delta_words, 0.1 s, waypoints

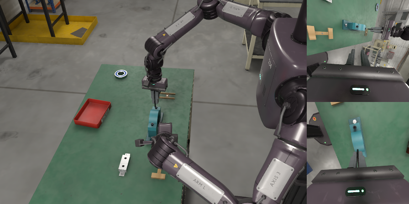R -26 910 1053, 0 99 -11, -96 3 29, 5. L 14 835 772, 4 58 81, 6 -81 58, 18. Base. Camera 1076, -3 66 75, 100 4 0

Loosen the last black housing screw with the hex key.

R up 3 near 64 tipnear 10 cw 31 tipright 5 close 5 L left 1 tipaway 0 B500501500
